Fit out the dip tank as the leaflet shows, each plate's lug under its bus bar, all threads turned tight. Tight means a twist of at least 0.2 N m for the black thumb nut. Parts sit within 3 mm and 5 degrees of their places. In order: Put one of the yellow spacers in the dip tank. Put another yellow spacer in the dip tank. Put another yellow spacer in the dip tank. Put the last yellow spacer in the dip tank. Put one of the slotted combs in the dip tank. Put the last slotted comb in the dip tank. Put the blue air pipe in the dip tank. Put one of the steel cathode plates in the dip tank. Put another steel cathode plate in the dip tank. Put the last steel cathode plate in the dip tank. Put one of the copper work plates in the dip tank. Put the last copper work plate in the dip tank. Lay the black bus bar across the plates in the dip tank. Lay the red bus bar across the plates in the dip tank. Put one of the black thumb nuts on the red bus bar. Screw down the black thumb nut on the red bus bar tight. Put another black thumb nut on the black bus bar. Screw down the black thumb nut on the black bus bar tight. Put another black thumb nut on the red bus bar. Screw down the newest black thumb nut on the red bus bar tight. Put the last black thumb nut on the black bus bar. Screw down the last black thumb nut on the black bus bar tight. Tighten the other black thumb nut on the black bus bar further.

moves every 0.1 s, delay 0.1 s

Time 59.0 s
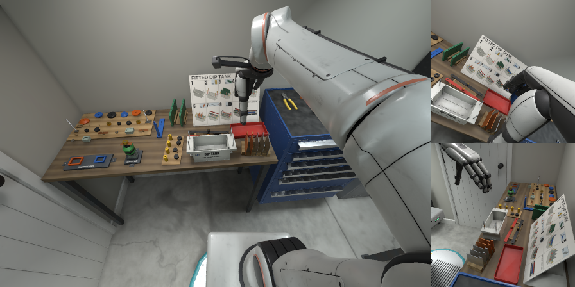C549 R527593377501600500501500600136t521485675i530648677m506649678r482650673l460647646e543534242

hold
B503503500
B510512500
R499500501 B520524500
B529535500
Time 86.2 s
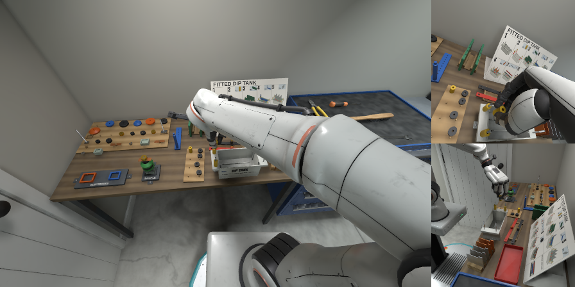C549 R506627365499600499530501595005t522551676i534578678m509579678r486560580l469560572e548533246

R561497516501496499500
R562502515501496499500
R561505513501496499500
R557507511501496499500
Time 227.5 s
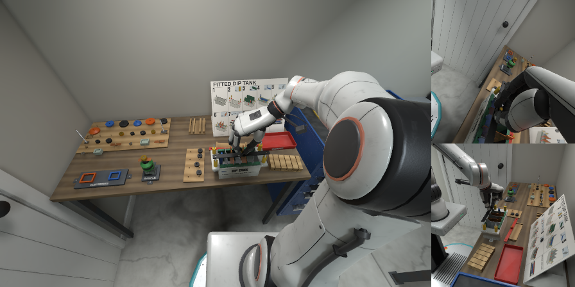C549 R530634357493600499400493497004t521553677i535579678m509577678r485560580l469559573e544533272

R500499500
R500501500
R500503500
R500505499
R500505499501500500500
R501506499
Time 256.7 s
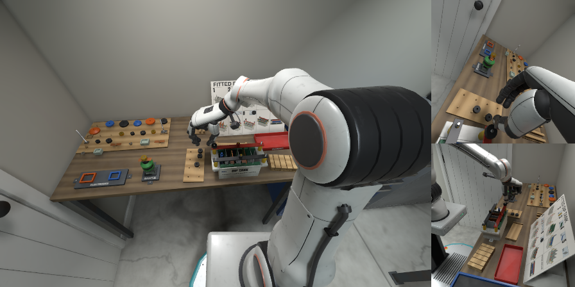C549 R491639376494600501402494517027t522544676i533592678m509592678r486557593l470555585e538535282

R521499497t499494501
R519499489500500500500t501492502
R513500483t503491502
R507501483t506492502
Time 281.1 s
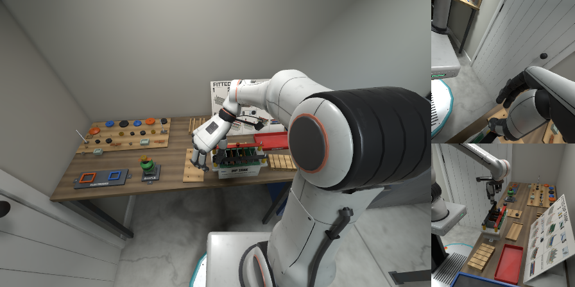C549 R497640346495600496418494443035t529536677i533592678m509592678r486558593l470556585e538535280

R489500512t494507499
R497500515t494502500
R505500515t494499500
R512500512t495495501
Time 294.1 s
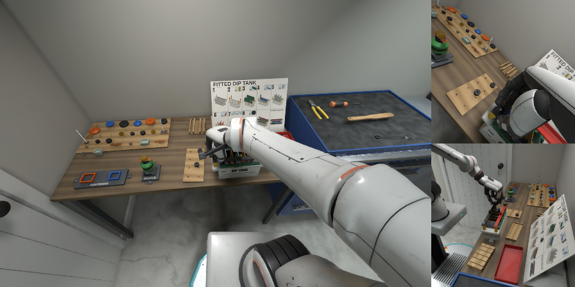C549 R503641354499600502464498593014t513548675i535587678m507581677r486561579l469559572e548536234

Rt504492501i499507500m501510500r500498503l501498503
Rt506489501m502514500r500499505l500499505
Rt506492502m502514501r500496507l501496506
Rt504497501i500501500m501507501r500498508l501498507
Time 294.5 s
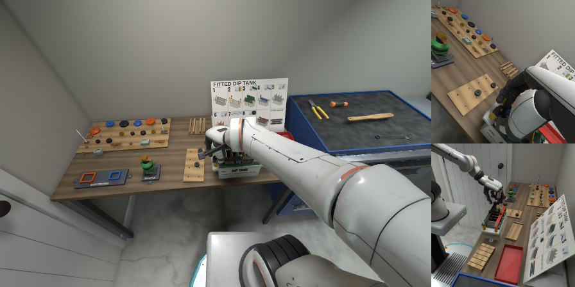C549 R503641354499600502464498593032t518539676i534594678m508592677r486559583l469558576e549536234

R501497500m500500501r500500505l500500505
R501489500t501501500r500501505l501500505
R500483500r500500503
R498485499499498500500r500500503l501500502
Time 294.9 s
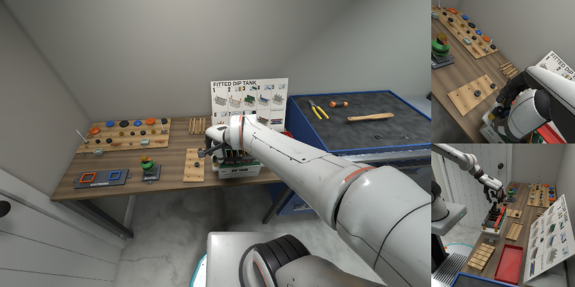C549 R503638354499600502463498593035t521538676i534594678m509595678r486558591l470556583e549536233

R493492498498494499500r500499502l500500501
R486497497496488498500
R478500496494482497500
R471502496493474496500
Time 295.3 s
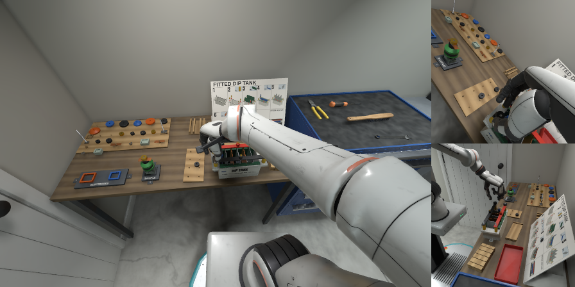C549 R498635353502600498451503587035t521539676i534594678m509595678r486557593l470555584e549536235

R469506498494468496500
R472510502496466497500
R478514506497466498500
R484517511498467500500
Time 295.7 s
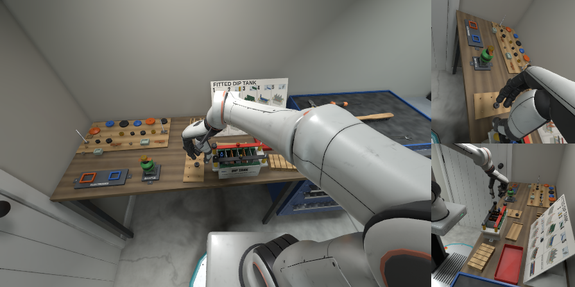C549 R487638353512599493418514555035t521539676i534594678m509595678r486557593l470555584e544532251

R489519514499468503500
R494522517500467504500
R497524520500467505500
R498524521500468505500
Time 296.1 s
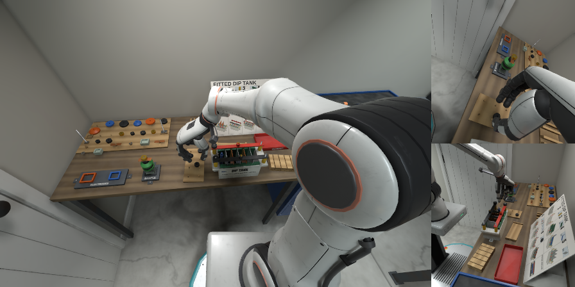C549 R482647359512599499401512508035t521539676i534594678m509595678r486557594l470555584e537533272

R499523520499471505500
R500523515499478505500
R501523510499485505500
R502520504499493505500
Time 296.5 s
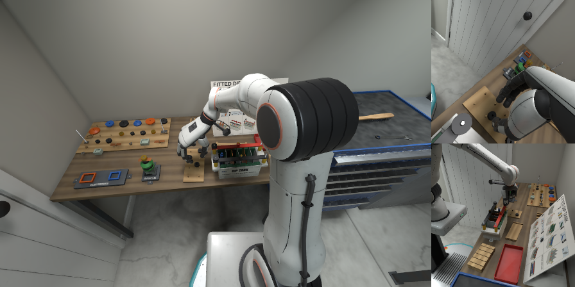C549 R481657367505600501405505469035t521539676i534594678m509595678r486557594l470555584e531540293

R502516501499498504500
R502509499499500502500
hold
hold
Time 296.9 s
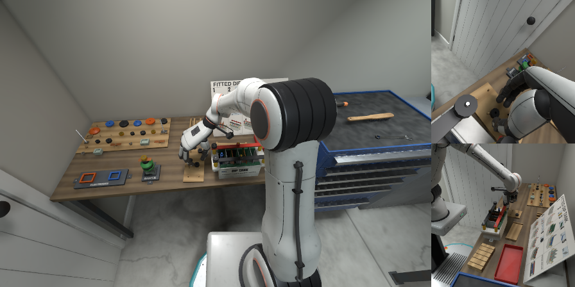C549 R481663368500600499406500465035t521539676i534594678m509595678r486557594l470555584e530543301

hold
R500504499
R499510499
R499513499
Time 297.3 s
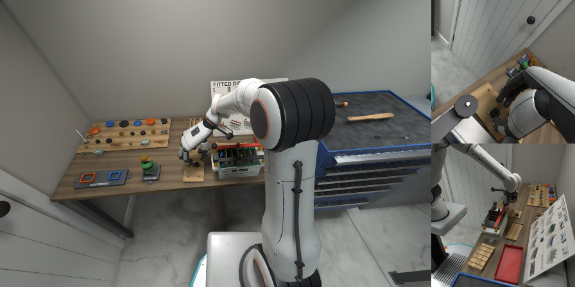C549 R481664368501600499406500465035t521539676i534594678m509595678r486557594l470555584e530543301

R500513499501500501500
R501512499
R501509499t501502500i500496500m500497500
R501504499t501505500i500494500m500495500
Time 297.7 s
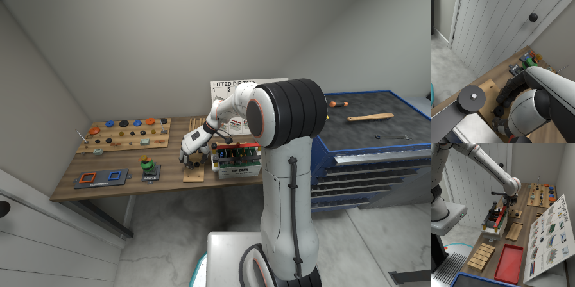C549 R480670368500600500406500465034t521539676i534594678m509594678r486557594l470555584e530545304

Ri500494500m500495500
Rt500505500i500493499m500495500
Rt500504500i500493499m500495500
Rt500504500i500494500m500495500
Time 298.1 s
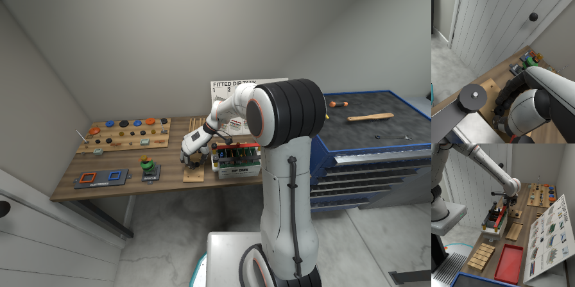C549 R480671368500600500406500465023t522543677i534587678m509588678r486557594l470555584e529545304

Rt500505500i500495500m500495500
Rt499500500i499501500m500495500
Rm500495500
Rt500508498i499495499m500498499
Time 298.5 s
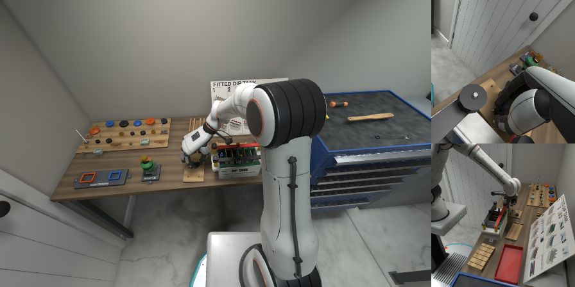C549 R480670368500600500406500465019t522544677i534584678m509583679r486557594l470555584e529545304

Rt501518495i499490497m500495496r500501497l501501497
Rt502527492i498486496m499491495r500500496l501501496
R500499499t503528491m499489495r500500496
R500491499r500500496l501501496
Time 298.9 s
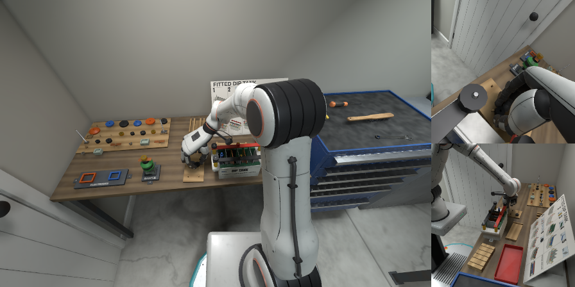C549 R480671368500600500406500465015t521546677i534582678m509582677r486557590l470556581e529545304

R500480499t503525492i497486495r500500496
R501463499r500501496l501501497
R502451499r500501496l500501497
R502442500
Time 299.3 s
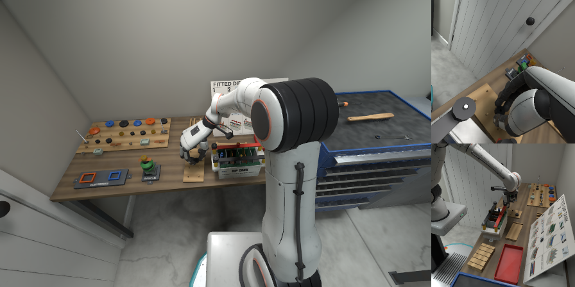C549 R480659368500600501406500465015t521546676i534583678m508583678r486558586l470557577e531543300

R505438500r499501496l500501497
R515442501499502500500
R527450502499503500500r499501497l500501497
R542466504499504499500
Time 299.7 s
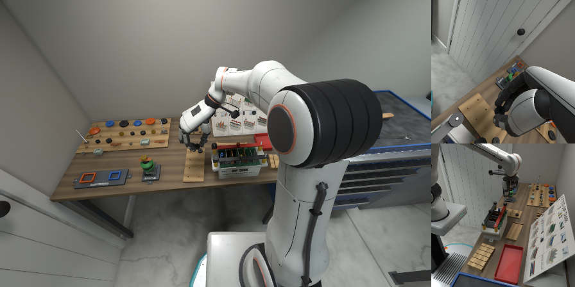C549 R483637368499600501406500467015t521546677i534583678m508583678r486559582l470559574e534538290

R554481506499505499500r500502498
R562494507499506500500
R564503507499506499500
R565506507499506499500
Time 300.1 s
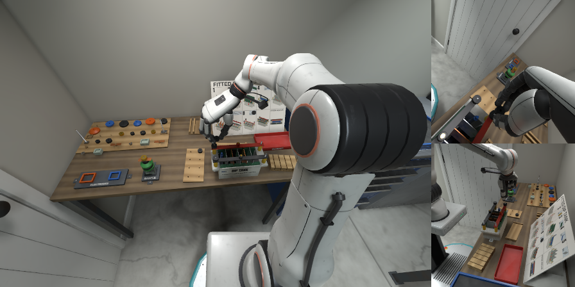C549 R507628371498600501403499475015t521546677i534583678m508583678r486560580l469559572e540536285

R566506507499506499500
R566505508500506498500
R564505508500506498500
R558503507500506498500
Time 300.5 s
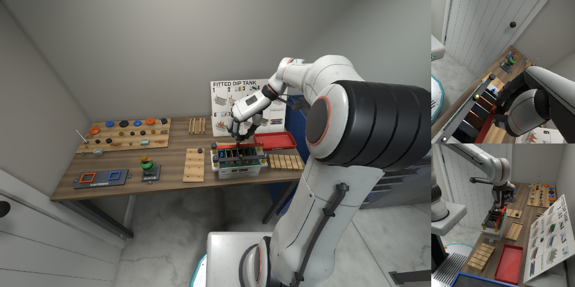C549 R535630374499600501401499484015t521546677i534583678m508583678r486560580l469559572e546537287

R551503506499505498500
R536503504499503498500
R522503503500502499500
R510501501
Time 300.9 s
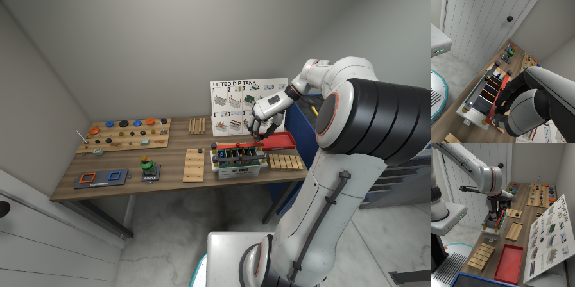C549 R554632376499600500400499490015t521546677i534583678m508583678r486560580l469559572e552539292

hold
hold
R499499499500500499500
hold
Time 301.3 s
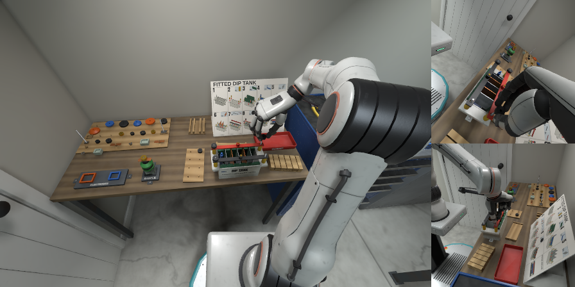C549 R556632377499600500400500491015t521546677i534583678m508583678r486560580l469559572e553540293

R500500499
R499504499497500499500
R498508499495500499500
R498508499
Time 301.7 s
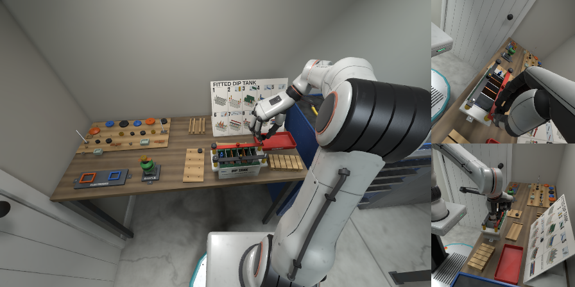C549 R555633377501600497400500491015t521546677i534583678m508583678r486560580l469559572e553540293

R500506499499500500500
R500504499
R500504499t504524492i497485494r499501499
R500504499
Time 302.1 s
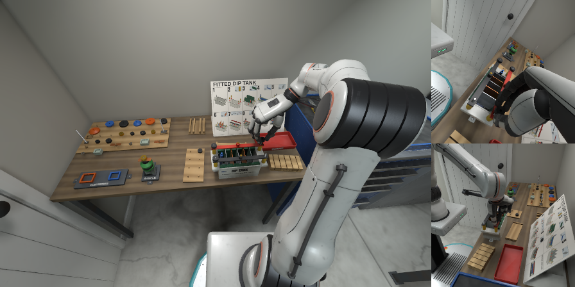C549 R555636377501600495400500491015t521546677i534583678m508583678r486560580l469559572e554541296

R500506499
R500508499
R500508498
hold
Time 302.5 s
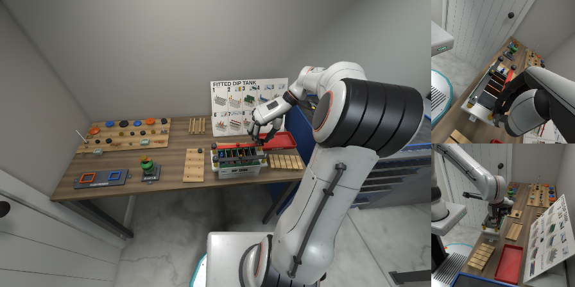C549 R555639377501600495400500491015t522546677i533583678m508582678r485561579l469559572e554541296

R500501499
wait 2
Rt502519494i498489496m500493497
Rt501507498i499496499m500498499
Rt500499500i500501500m500501500l500500501
Rt500499500i500501500m500501500l500500501
Rt500499500i500502500m500502500l501500500
Rt500498500i500502500m500502500l501500500
Rt500495500i500507500m500508500r500499502l501499501
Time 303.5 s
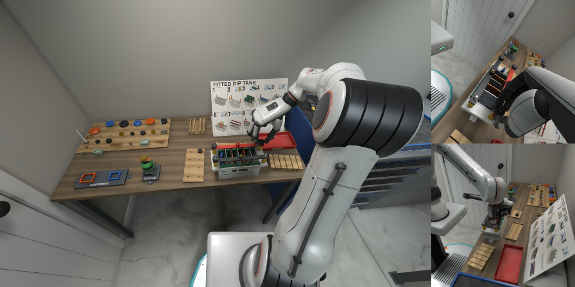C549 R555640377501600495400500491019t521543677i533584678m508584678r485561579l468559573e554542297

Rt500495500i500507500m500509500l500499502
Rt500498500m500506500r500497508l501496505
Rt500501500r500498506l501497508
R500499499500500501500r501496507l501499504
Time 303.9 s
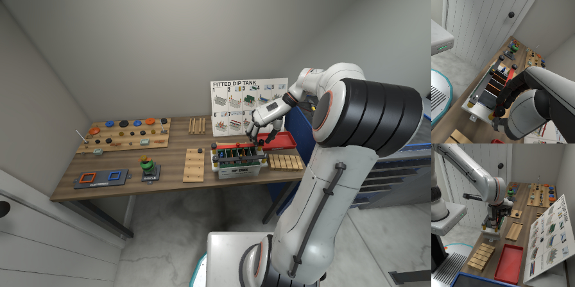C549 R555640377501600495400500491032t521539677i533591678m508592677r485559582l469558575e554542297

R496498498502500504500r501498505l501500502
R492497496504501506500t500501500l501500502
R492498490503501505500r500500503l501499504
R491499485m501500500l500500502
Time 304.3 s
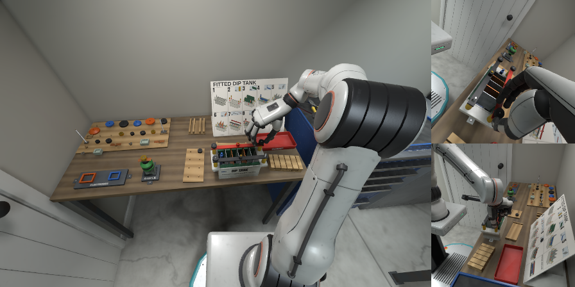C549 R553640376496600498400496491034t521537677i533592678m508592677r487556590l470556580e554541295

R487499486t502507499r499501502l500500503
R482499491t502510498
R480499500t500513498r500501502
R482499507t498513497r500501501
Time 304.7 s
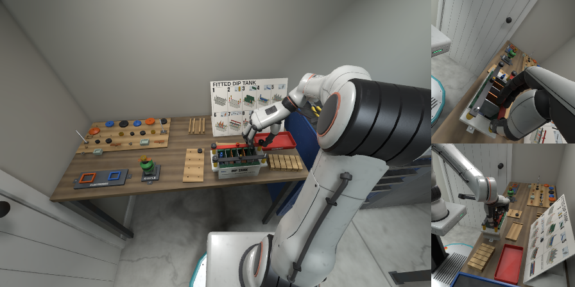C549 R549640372494600500401494492038t523533678i533592678m509592677r486556593l469555584e552539291

R489499513t496508498
R497499516t495504499
R505500513t497499500
R511500510t499495501
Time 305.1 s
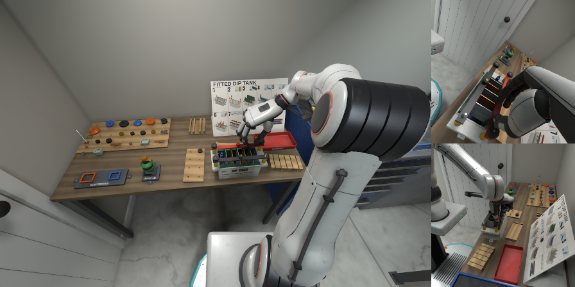C549 R544639376494600499401494491023t522547675i533592678m509592677r486557594l469556585e552540294

R515500504t500493502
R518500499t501490503
R518500491t503487503
R514501485t506485503
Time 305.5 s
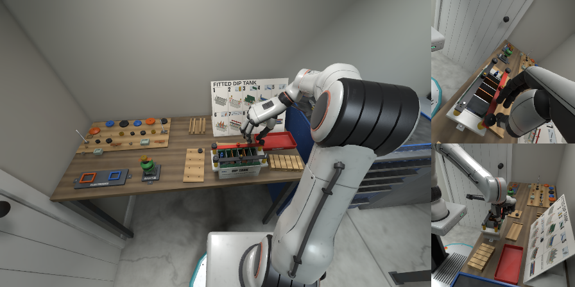C549 R548639380493600499401493491020t518551674i533592678m509592677r486557594l469556585e554542297

R505501481t511488503
R496500481t512496501
R488499485t508502500
R484499492t504506499
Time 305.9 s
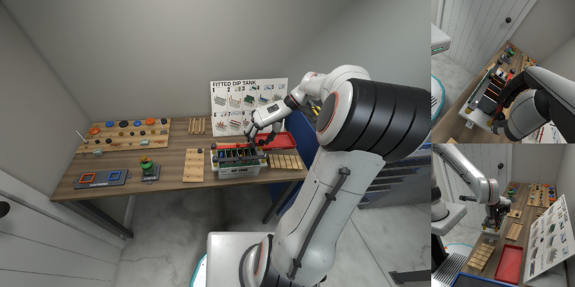C549 R551640374494600500401494491039t522531678i533592678m509592677r486557594l469556585e553540293

R483499500t501507499
R484499506t498508499
R490499512t496506499
R497500515t493505499
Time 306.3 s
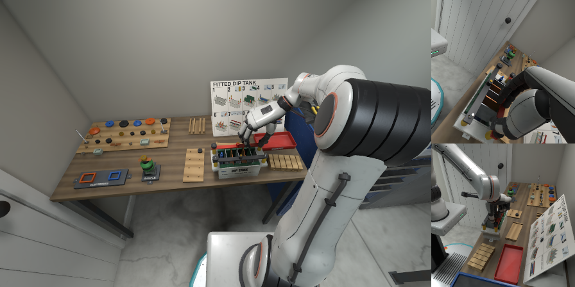C549 R544639373494600499401494492033t530537677i533592678m509592677r486557594l469556585e551539292

R505500515t491502500
R512500512t491498501
R518500506t493495501
R520501499t496492501
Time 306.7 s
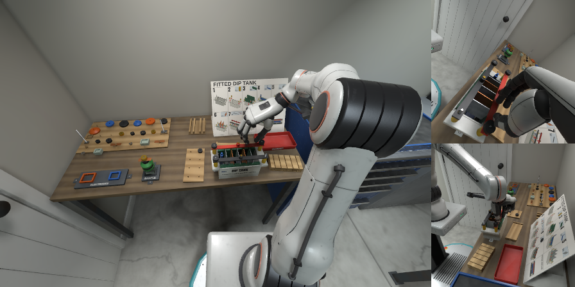C549 R545639378494600499401494492023t524548675i533592678m509592677r486557594l469556585e553541296

R518501492t500489502
R513501486t504487503
R506501481t509489503
R498501480t512495502
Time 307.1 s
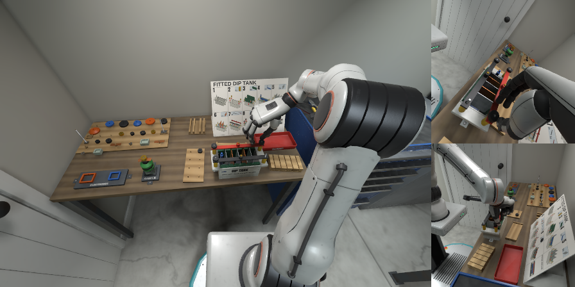C549 R551639378493600500401493491027t511543675i533592678m509592677r486557594l469556585e554541295

R489500485t512503500
R483500491t508507499
R482500499t504510498
R484499506t500511498
